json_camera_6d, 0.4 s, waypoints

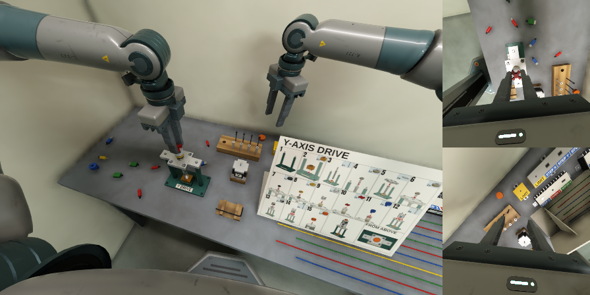R 193 -111 600, 0 64 77, 36 72 -60, 61. L -138 -6 506, 0 64 77, 31 -73 61, 24. Base. Head 9 50. Camera 1396, 0 -64 -77
{"right": {"position": [0.193, -0.111, 0.600], "rotation": [0.932, -0.280, 0.231, 0.363, 0.716, -0.597], "gripper": 0.061}, "left": {"position": [-0.138, -0.006, 0.506], "rotation": [-0.951, -0.238, 0.197, 0.309, -0.728, 0.612], "gripper": 0.024}, "base": [0.000, 0.000, 0.000], "head": [0.151, 0.872]}

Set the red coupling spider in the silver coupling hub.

{"right": {"position": [0.194, -0.111, 0.600], "rotation": [0.932, -0.279, 0.231, 0.363, 0.716, -0.597], "gripper": 0.061}, "left": {"position": [-0.138, -0.005, 0.508], "rotation": [-0.951, -0.237, 0.198, 0.309, -0.728, 0.612], "gripper": 0.001}, "base": [0.000, 0.000, 0.000], "head": [0.151, 0.870]}
